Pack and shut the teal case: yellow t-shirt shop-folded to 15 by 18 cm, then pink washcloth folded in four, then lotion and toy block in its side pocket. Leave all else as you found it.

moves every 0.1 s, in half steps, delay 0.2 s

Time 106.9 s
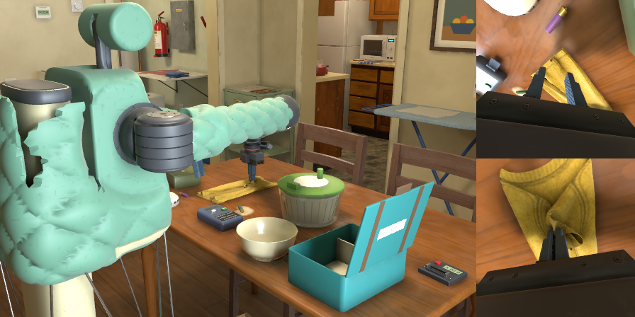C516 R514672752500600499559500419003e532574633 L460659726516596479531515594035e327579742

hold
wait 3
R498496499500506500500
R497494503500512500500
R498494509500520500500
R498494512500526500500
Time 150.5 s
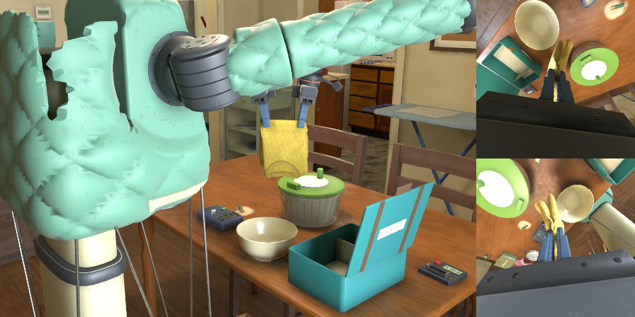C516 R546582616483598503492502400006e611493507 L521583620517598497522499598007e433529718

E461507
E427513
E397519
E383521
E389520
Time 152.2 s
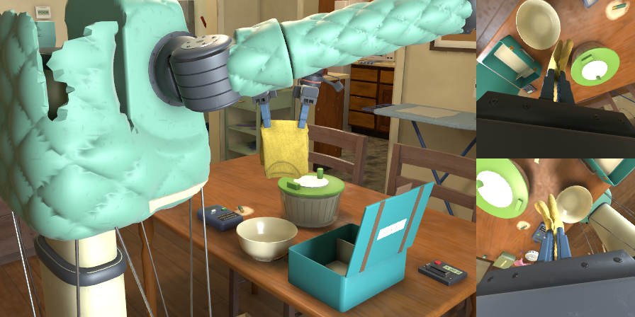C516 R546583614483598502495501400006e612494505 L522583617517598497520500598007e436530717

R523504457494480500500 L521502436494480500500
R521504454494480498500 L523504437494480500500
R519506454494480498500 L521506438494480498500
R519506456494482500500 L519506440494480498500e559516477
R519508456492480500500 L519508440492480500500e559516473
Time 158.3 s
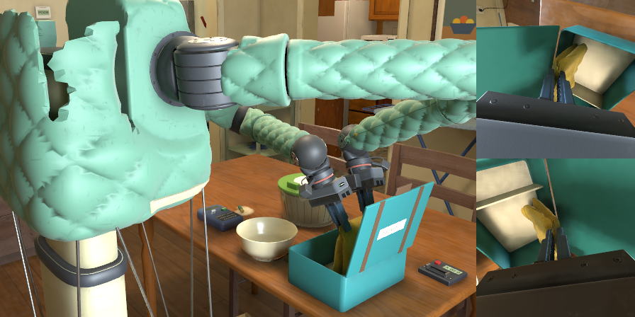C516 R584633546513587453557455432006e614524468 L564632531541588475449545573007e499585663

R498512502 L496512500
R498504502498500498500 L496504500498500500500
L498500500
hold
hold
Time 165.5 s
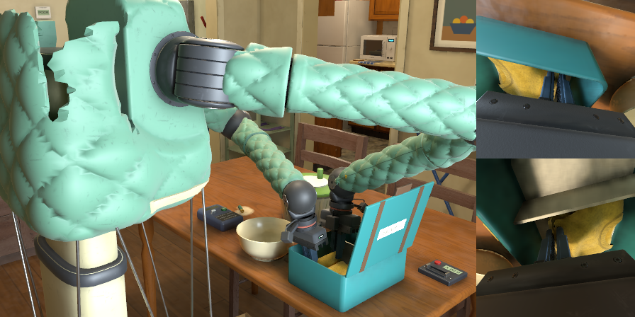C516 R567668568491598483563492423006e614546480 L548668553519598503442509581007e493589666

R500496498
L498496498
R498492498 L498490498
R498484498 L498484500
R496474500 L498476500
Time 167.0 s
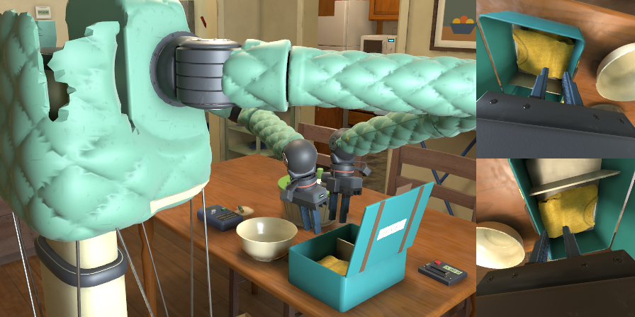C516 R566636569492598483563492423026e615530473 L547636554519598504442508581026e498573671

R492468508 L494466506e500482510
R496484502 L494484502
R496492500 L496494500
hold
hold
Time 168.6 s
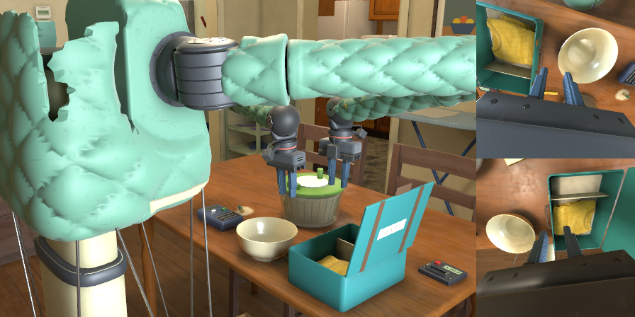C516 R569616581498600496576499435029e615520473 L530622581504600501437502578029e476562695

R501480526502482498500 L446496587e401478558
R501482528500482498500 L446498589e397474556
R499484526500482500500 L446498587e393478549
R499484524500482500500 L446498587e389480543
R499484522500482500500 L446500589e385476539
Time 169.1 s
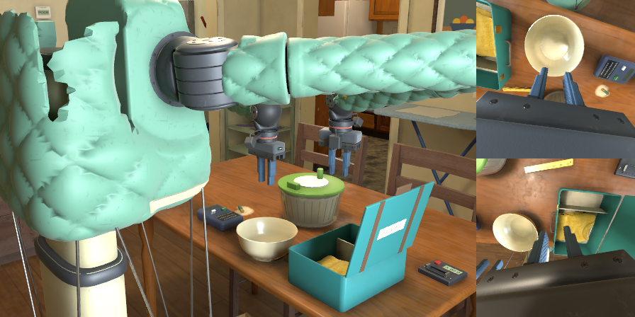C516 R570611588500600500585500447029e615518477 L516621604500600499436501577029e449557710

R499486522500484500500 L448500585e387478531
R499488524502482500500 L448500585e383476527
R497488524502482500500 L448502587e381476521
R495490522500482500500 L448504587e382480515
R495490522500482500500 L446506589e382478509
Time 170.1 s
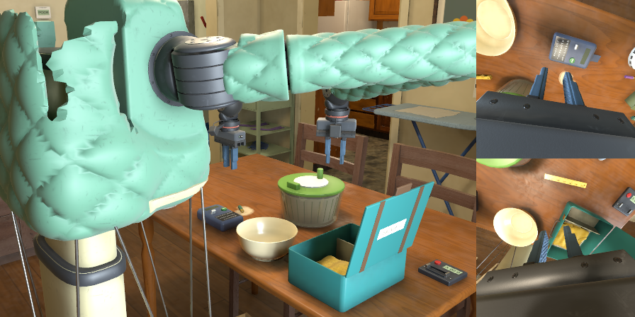C516 R569606600500600500597500477029e616514489 L489624650500600499436501577029e386544719

R496498508500490500500 L469506551
R498498504500492500500 L479504536
R498498502 L490500516
L496498502
hold
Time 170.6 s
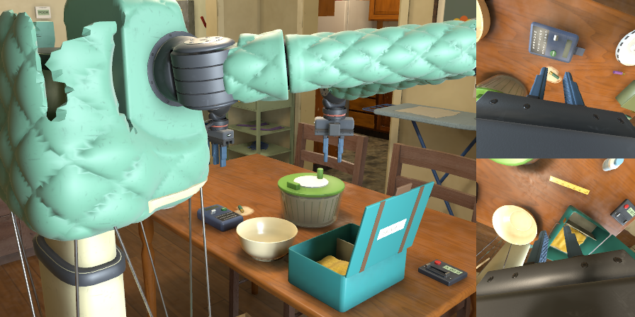C516 R568606603500600499599500486029e616514492 L482626663500600499436501577029e371542716

R500496496
hold
hold
R500498496 L502496496
R500498494
L502496496
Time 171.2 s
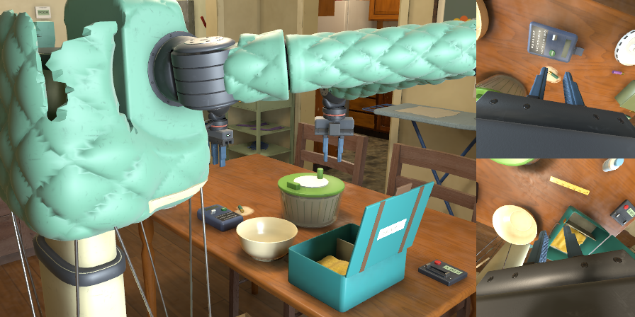C516 R568606603500600500599500486029e616514492 L481627663500600500436500577029e371542716

hold
hold
hold
B500501500
B500505500
B499510500
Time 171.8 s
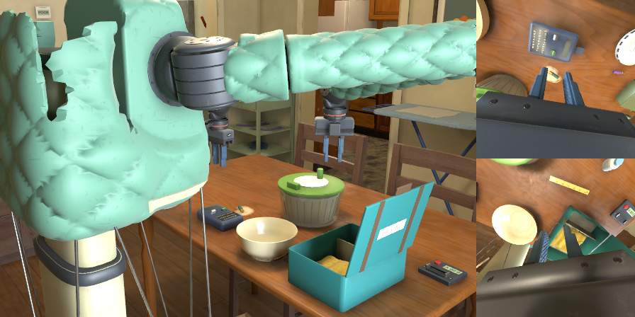C516 R569606603500600500599500486029e616514492 L482626663500600500436500577029e371542716

B498517499
R496496500 B498523499
B498529500
R496496502500500500500 B497535500
B496540500
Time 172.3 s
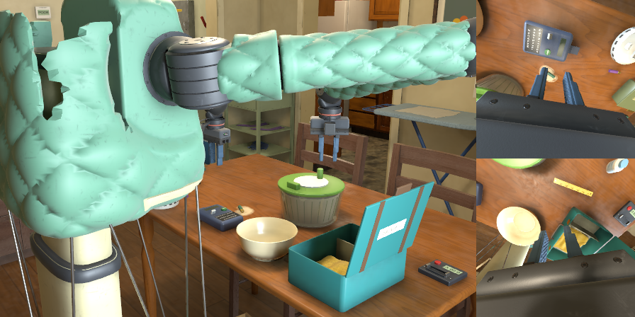C516 R563606608500600500599500485029e609514498 L477626668500600500436500577029e365542724

B496544500
L498498498 B496548500
B496552499
B496555499
B495557500
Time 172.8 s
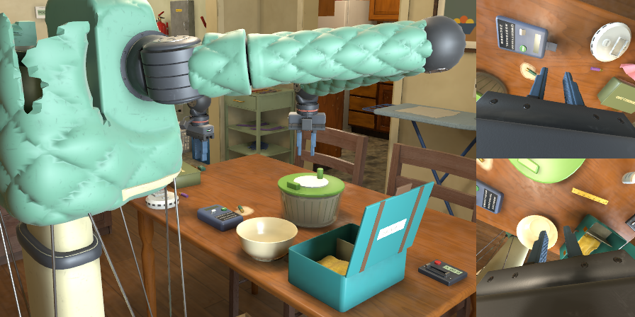C516 R547606624500600500599500485029e592514515 L461626684500600500436500577029e348542741

B495558500
B495560499
B495560499
B495560500
B495560500
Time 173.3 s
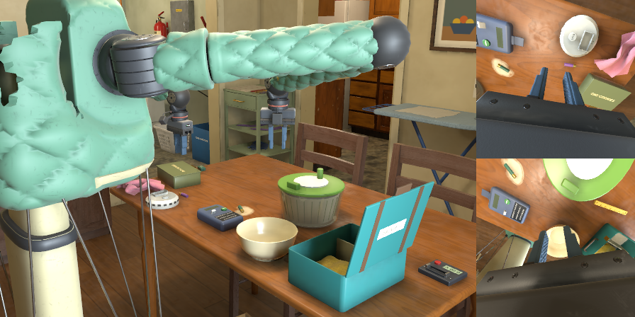C516 R526606646500600500599500485029e571514536 L440626706500600499437501577029e328542763

B495557500
B495554500
B496550499
B496548499
B496543500
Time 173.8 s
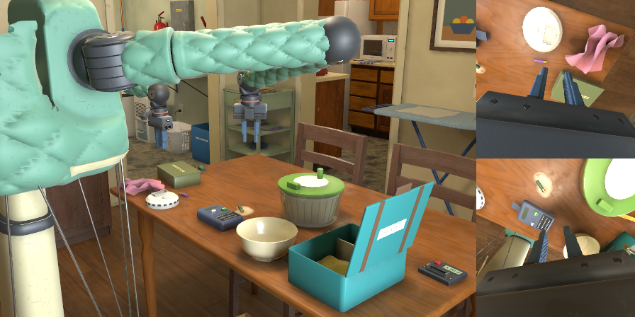C516 R505606668500600500599500485029e550514557 L419627728500600499437501577029e308542784

B497539500
B497533500
B497528500
B498521500
B499515500
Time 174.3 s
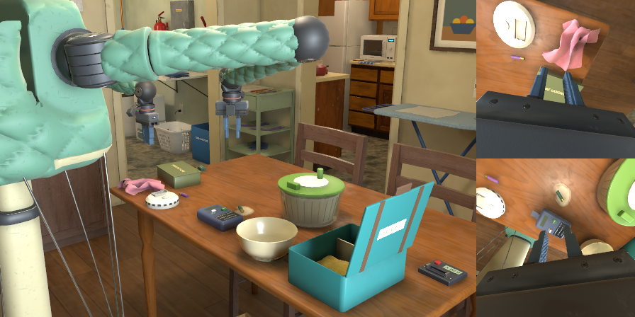C516 R491606682500600500599500485029e537514571 L405627743500600499437501578029e295542798

B500509499
hold
hold
hold
hold
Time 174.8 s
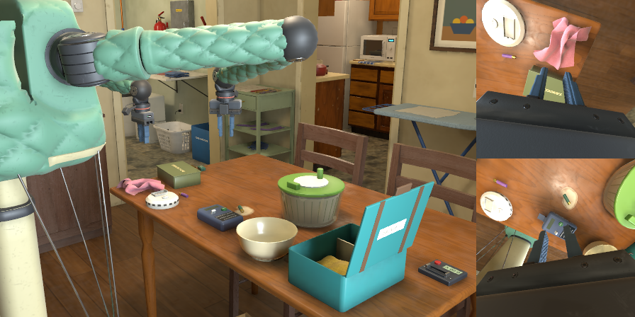C516 R488606686500600500599500485029e534514573 L402626747500600500437500578029e292542802

hold
E505499
E525498
E557496
E591494
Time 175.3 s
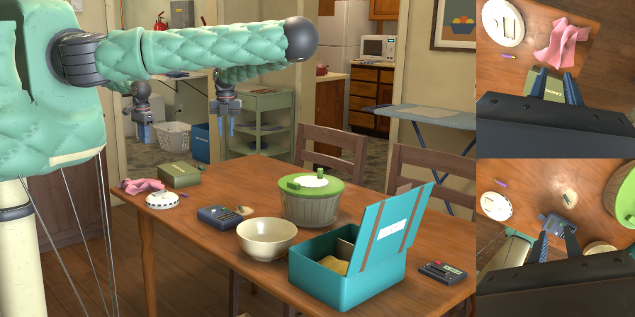C516 R488606686500600500599500485029e534514574 L401626747500600499437500578029e292542801

E619493
E631492
E627492
E605494
E570496
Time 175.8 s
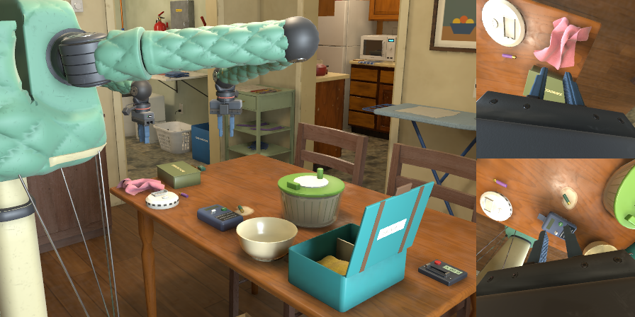C516 R488606686500600500599500485029e534514574 L402626746500600500437500578029e292542801

hold
hold
hold
hold
hold
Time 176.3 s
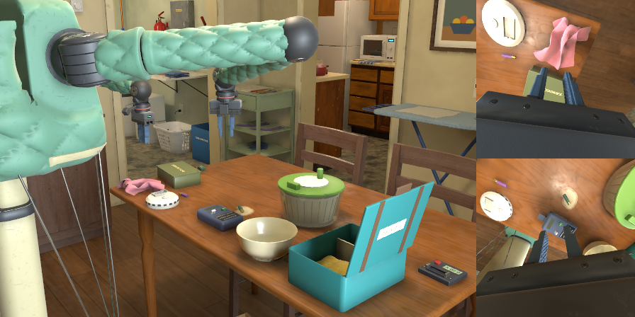C516 R488606686500600500599500485029e534514574 L402626746500600500437500578029e292542801

hold
R486500496500506500500 L500498500500508500500
R470502499500512500500 L501498504500516500500
R452506502500516500500 L501500507500524500500
R440508504500522500500 L501502510500532500500
R435508504500524500500 L502502511500536500500
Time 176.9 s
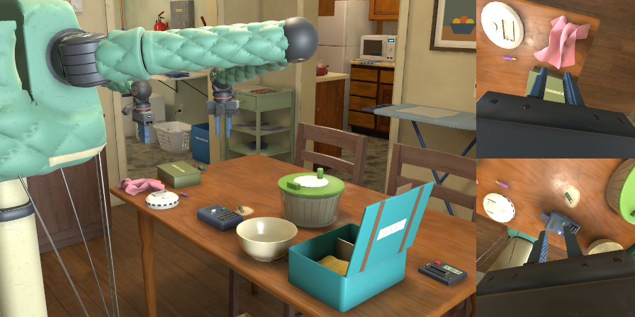C516 R482607686500600500597500477029e534515577 L402627748500600499446501584029e291542801

R433508505500524500500 L502502511502536499500
R433510505500524500500e499510551 L501502510502536499500
R433510505501524502500e496512554 L501504510500536500500
R437510507502526499500e496514554 L501504510500536500500
R437512507500526500500e493518559 L501504510501536502500
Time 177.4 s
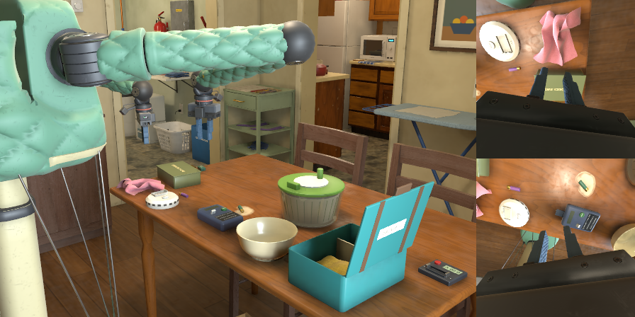C516 R465610689500600500590500456029e534518589 L402628751500600499476501597029e291541801

R434514510500524500500 L501504510501538502500
R438512511500524500500 L502504509500536500500
R438512511500524500500 L499506508502536499500
R438512514501524502500 L499506508502536499500
R439514516501524502500 L499506508500536500500e513496502
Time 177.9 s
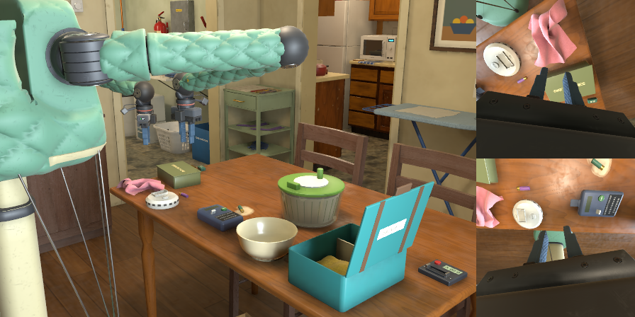C516 R449614692500600499578499437029e531522605 L403630755500600500509500600029e291540801

R442514516500526500500 L501506507500536500500
R441514517500526500500e482526564 L499506508500536500500
R442514519502524499497e480526562 L499506508500536500500
R443514520502524499500e479528561 L499506508502536499500
R446516520500524500500e478528559 L500508506502536499500
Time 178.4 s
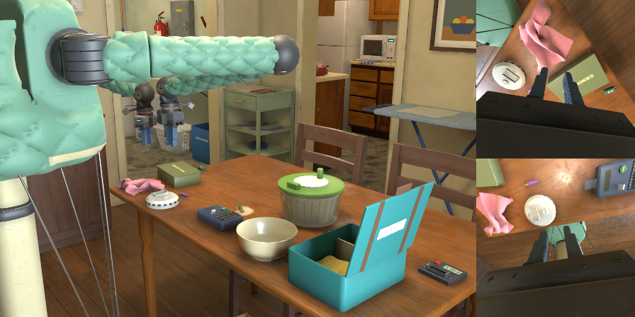C516 R435617697500600500563500422029e528528617 L402632757500600499538501593029e291539801

R449514524501526502500 L498508507500536500500e507504502
R450512528501526502500 L498506507500536500500
R451514527500524500500 L500506506500536500500
R451518527500524500500 L498510504501536502500
R452516534502524499500 L497508505503538500500
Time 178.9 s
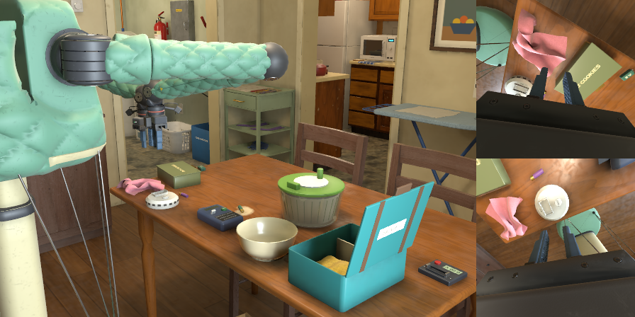C516 R420622704500600500542500409026e520536636 L402636760500600499568500573029e290539801

R452516536504524499500 L497508505502536499500
R448516538504522499500 L497508505500536500500
R446516539504522499500e458530558 L497508505500536500500
R446516542504522499500e455530558 L497508505500536500500
R446516545504524499500e452530558 L495510507500536500500
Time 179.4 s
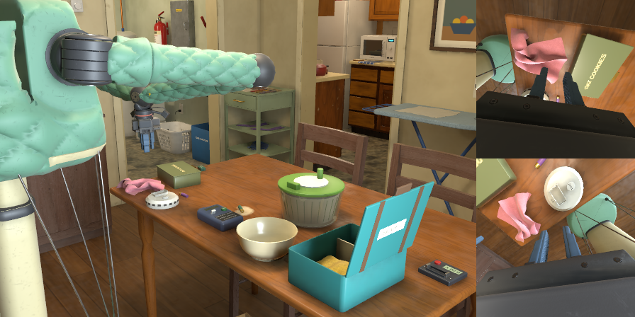C516 R407627715501600502522501402026e511544651 L402639762500600500589500546029e290539801

R444518546504524499500e449534558 L497510505500536500500
R446518547504524499500e450532555 L497510505500536500500
R446518547503524500500 L497510505502536499500
R446518547503522500500 L497512505502536499500
R446520545504522499500 L495514504500536500500e513498502
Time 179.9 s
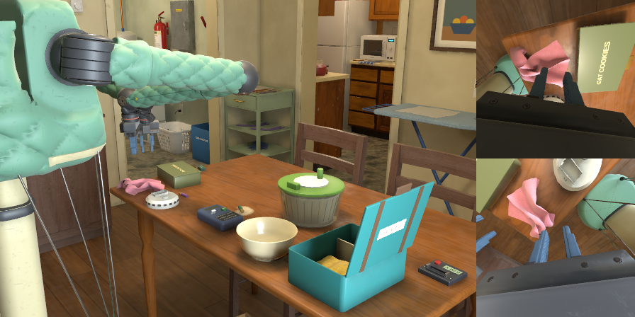C516 R392633728503600504500504400026e498551665 L401642765500600500599500515029e290539801

R450520543504522499500 L495512504500536500500
R453522541503524497500 L497512503500536500500
R456522541503524497500 L497516503500536500500
R459524536504522499500 L497518503500536500500
R464526532504522499500e454564514 L497518503503536500500
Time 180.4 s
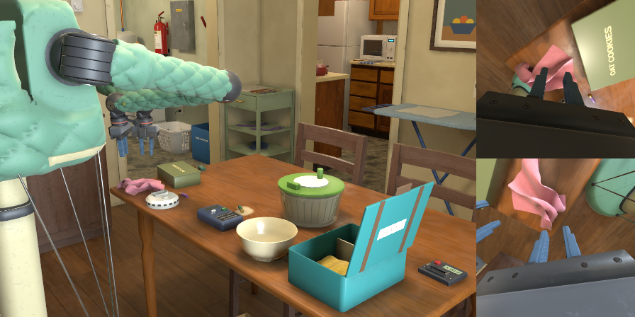C516 R381638739505600505481506402026e487558674 L400646766500600499599500485029e290539801

R470524526504522499500e454618487 L497516500503534500500
R476522521504520499500e451650466 L499516498500530500500
R482526516504518499500e446646460 L499518498500528500500
R485532513504518499500e443626462 L499520498500528500500
R491538511502514499500e451592471 L499526498500520500500
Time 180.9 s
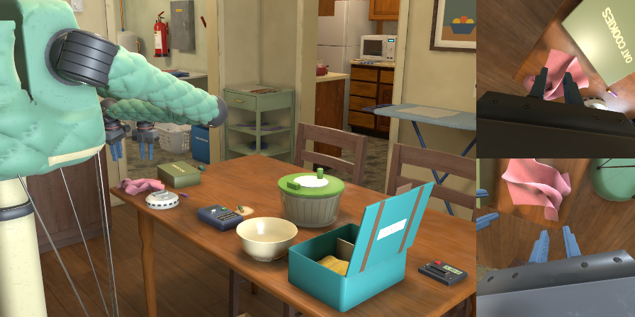C516 R372646747507600506461509408026e472588672 L399652767500600500588500453029e292540802

R494546511 L502534499500510500500
R498546513 L500536497
R502546511 L500538497
R504536507 L499530498
R504528502 L499522496
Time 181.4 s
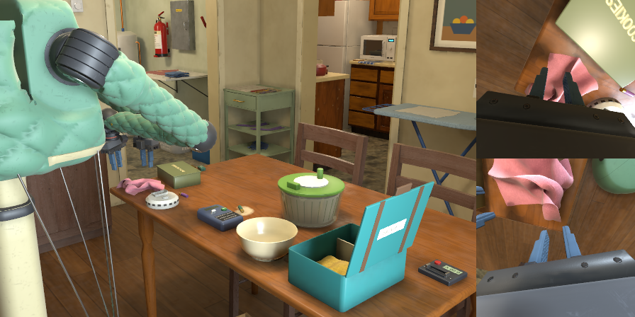C516 R371658751508599506456509411026e464601668 L399661768500600500584500445029e296544802

R503516500 L499512496
L500504497
R499498498
hold
hold
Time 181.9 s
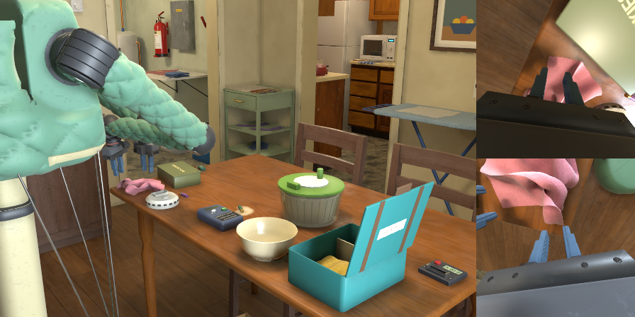C516 R371663752508599506456509411026e464603667 L399665768500600500584500445029e297545802

hold
hold
R500496500 L499496498
hold
L499496498
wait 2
R499506498500498503500 L500506497
R500516500497494505500 L500516497
R500524500494490508500 L499526496
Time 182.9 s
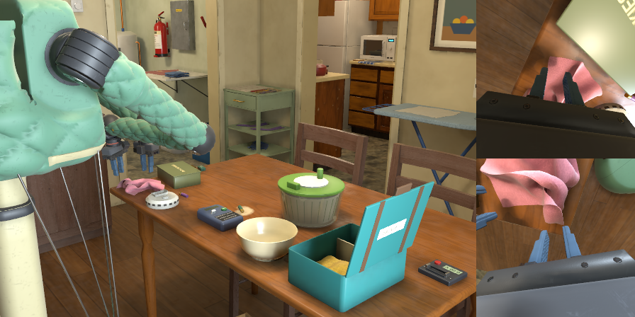C516 R371663752508599507456509411026e464603667 L399665768500600500584500445029e297545802

R500530500492486509500 L500532494e521512503
R500532500492488507500 L499530496
R499530498494492505500 L502522499502500499500
R497526497 L500516497
R499524496 L499514496
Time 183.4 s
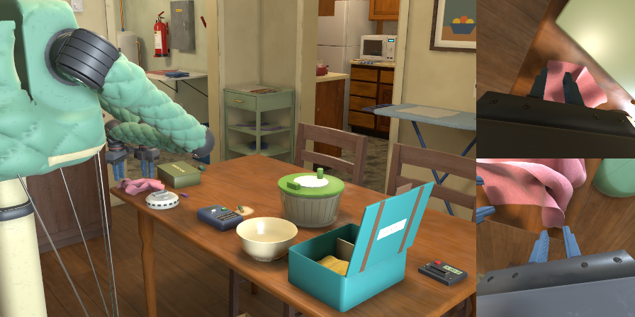C516 R371670753501600501464501407026e462606666 L399673768500600500584500445029e300548802

R500520497 L499512496
R502518499 L499510498
R499514498 L500510500
R499512498 L499510498
R500508497 L500506497
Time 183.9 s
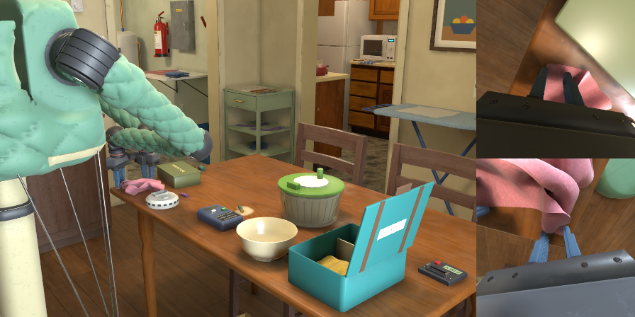C516 R371677753500600500465500406026e461608665 L399677768500600500584500445029e302550802

R500506497 L500504497
L500504497
R500504497
hold
hold
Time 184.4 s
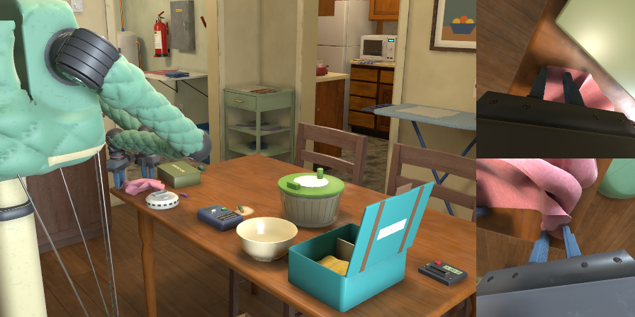C516 R371678753500600501465501406026e460608665 L399678768500600500584500445029e302551802

R502504499500500500496 L502504496500500500495
R503504500500500500493 L505504493
R503504500 L505504493500500500493
R503504500501500502495 L505504493
R503504500 L505504493500500500497
R504504499500500500497 L505504493500500500493
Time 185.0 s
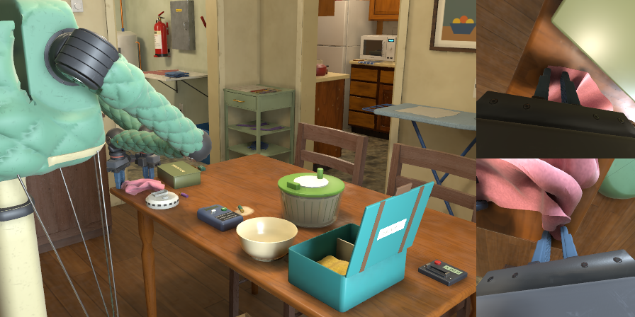C516 R371678754500600501465501406015e460608665 L400678767500600500584500445019e303551802

R506504500 L505504493
R506504500500500500496 L505504493500500500495
R504504502 L506504492
R503504500500500500497 L505504493
L503504495
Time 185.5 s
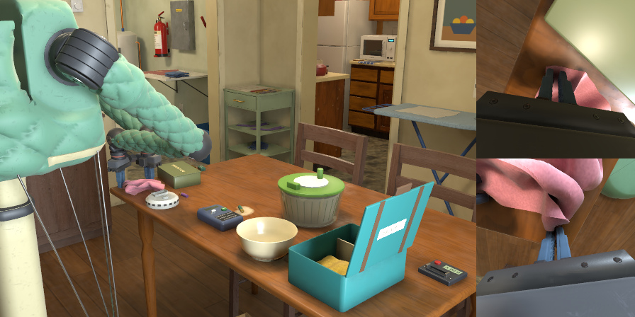C516 R372678754500600501465501406006e461608665 L401678766500600500584500446011e305552802

L502504496500502500496
L502504496500502500504
hold
hold
hold
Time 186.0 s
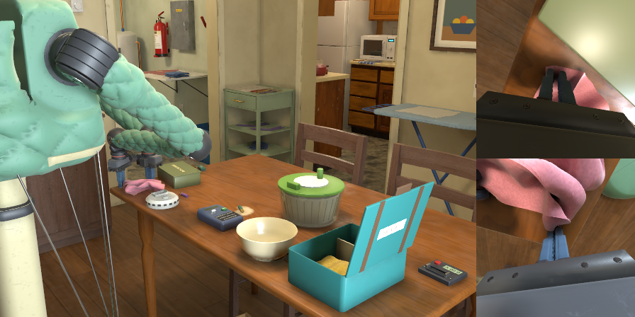C516 R372678755500600500465501406002e460608665 L402678766500600500583500445011e305552802

hold
hold
hold
L499502496500500500490
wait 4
L499500498500500500506
L499498498500500500514
L496492498
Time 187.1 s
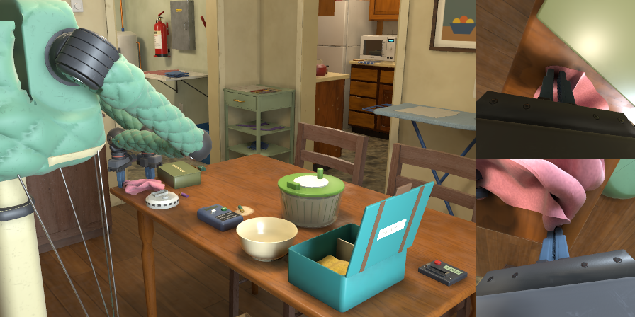C516 R372678755500600500465501406002e460608665 L402678766500600500584500445009e305552802

L494486500500500500520
L494484500
L494486500
L496490498
hold
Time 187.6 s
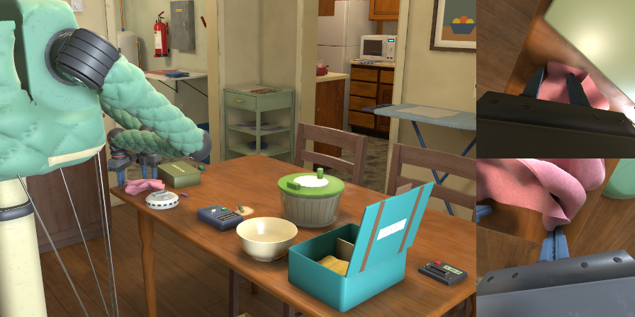C516 R372678755500600500465500406002e460608665 L401676766500600500584500445042e303551802

hold
hold
L503498497
L506498498
L510498496
L513500497
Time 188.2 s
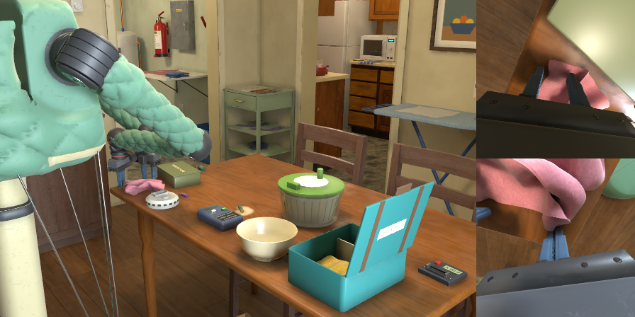C516 R372678755500600500465501406002e460608665 L401676766500600500584500445042e303551802

L511500498
L509502498
L505502496
L502504496
L500504497
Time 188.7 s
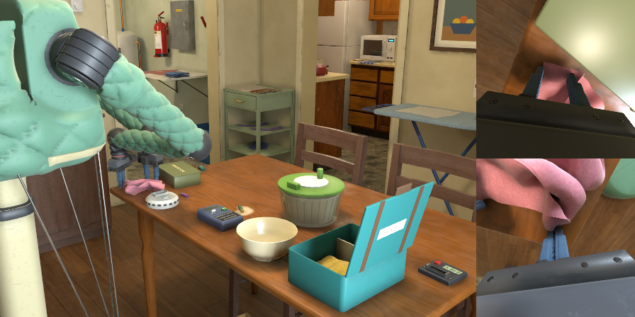C516 R372678755500600500465501406002e460608665 L404677766500600500584500445042e306551802

L499506498
L499506498
hold
hold
L500502497500500500496
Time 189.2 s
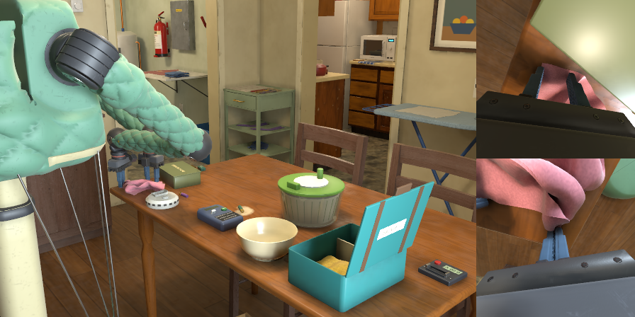C516 R372678755500600501465501406002e460608665 L404678766500600500584500445042e306552802

L503502497500500500493e513498502
hold
L502500496500500500496
L503500495
L503502495500500500497
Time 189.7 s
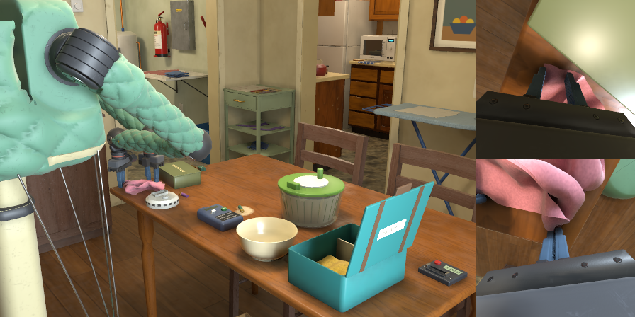C516 R372678755500600501465501406002e460608665 L404678766500600500584500445031e307552803

hold
L500500494500500500496
hold
L503502495500500500497
hold
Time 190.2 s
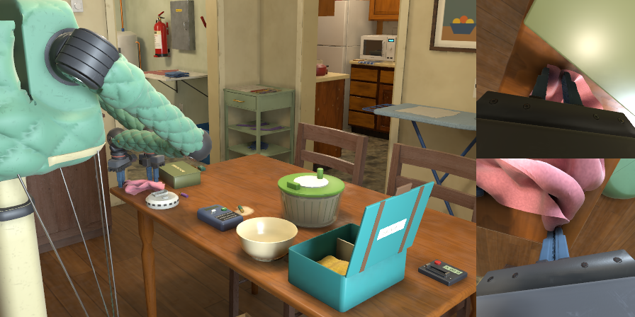C516 R372678755500600500465501406002e460608665 L405678766500600500584500445024e308552803

L503500495500500500497
hold
L502502496500500500496
L502500496
L502500496500500500497
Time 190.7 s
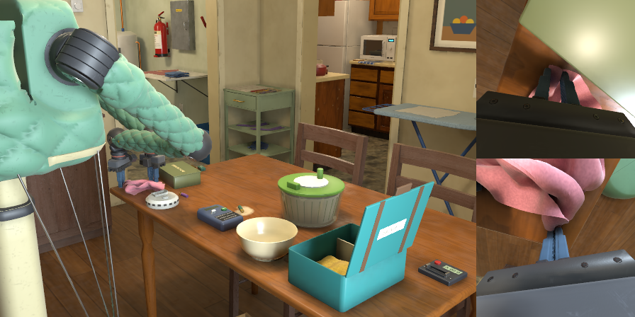C516 R372678755500600500465501406002e460608665 L406678765500600500584500445015e309552803

L503502495
L503500495500500500496
L503500495
L503502495500500500497
hold
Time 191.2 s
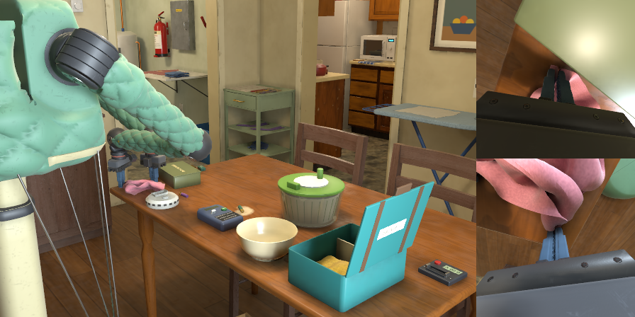C516 R372678755500600500465501406002e460608665 L406678765500600500584500445006e309552803

hold
hold
L499500496500500500497
hold
hold
L500502497500500500504
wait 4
R503496497500498500500 L496494495
R502486496500494500500 L495488494500498500500
R500472494500488500500 L495476494
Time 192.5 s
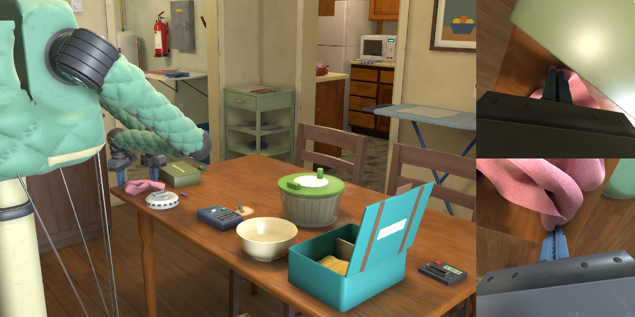C516 R372678755500600500465501406002e461608665 L407678765500600500583500445003e310552803

R502458493500484500500 L495466491500496500500
R503452492500482500500 L495458488
R502450490500482500500 L495458488500498500500
R502450490500482500500 L496458493500498500500
R505448490500482500500 L498454494
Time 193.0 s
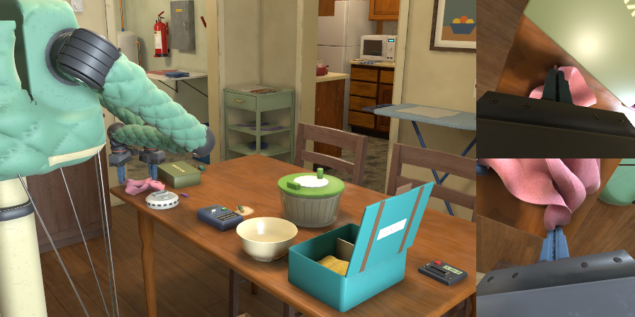C516 R373670754500600500477500403002e465603667 L406671763500600500585500447003e306549803

R506450489500484500500e518468511 L499452496500496500500
R507448486500482500500 L500450494
R507444486500478500500 L502446496500494500500
R507442483500472500500 L503444495500494500500e496480501
R508438479500468500500 L502438496501492502500e494474502
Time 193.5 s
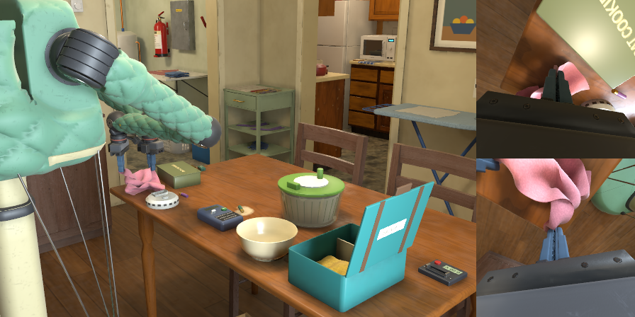C516 R375657751500600501493501400002e471594669 L405659762501600500586499449003e301544803

R510436475500468500500 L505432496501490502500
R510434472500468500500 L507428499500490500500
R512434468499466498500 L509426498500490500500
R515434466499466498500 L511426498500490500500
R518434466500468500500 L511428498500492500500
